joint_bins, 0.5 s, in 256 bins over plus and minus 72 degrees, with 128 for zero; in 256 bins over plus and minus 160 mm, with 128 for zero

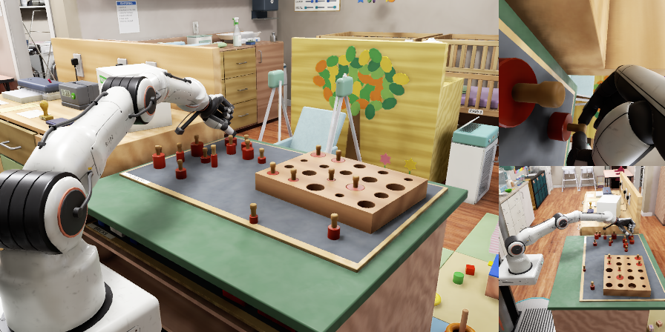R joints -30 68 37 -44 23 -20, 932 414 53, 65 -35 -68, 52 85 6, 2, tips 24 48 155, 26 81 158, 9 61 105, -14 57 94, -30 56 85. Torso joints 446. Base. Camera -171 -627 494, 70 62 -35, 65 -76 -3

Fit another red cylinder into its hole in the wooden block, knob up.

128 126 127 132 131 123 0 129 133 126 129 124 125 128 128 122 128 128 123 129 129 123 128 128 128 128
